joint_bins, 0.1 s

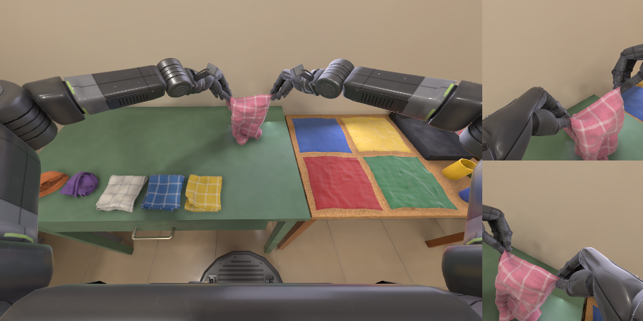R joints 99 43 -104 88 71 -24 56, 634 -120 1069, 21 46 -86, 94 15 31, 0, tips 15 42 125, 21 53 126, 4 49 125, -12 47 122, -28 49 109. L joints 97 34 -101 86 62 -28 67, 634 49 1069, 19 -47 -86, -94 17 -30, 0, tips 15 -43 125, 21 -54 127, 4 -49 125, -12 -46 121, -28 -49 109. Torso joints 333. Base. Head 0 52. Camera 76 0 1417, 60 0 -80, 0 -100 0

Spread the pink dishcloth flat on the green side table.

122 132 131 136 112 126 140 0 128 128 128 128 128 128 128 128 128 128 128 128 128 128 128 122 132 131 136 115 125 137 0 128 128 128 128 128 128 128 128 128 128 128 128 128 128 128 128 128 128 128 128 128
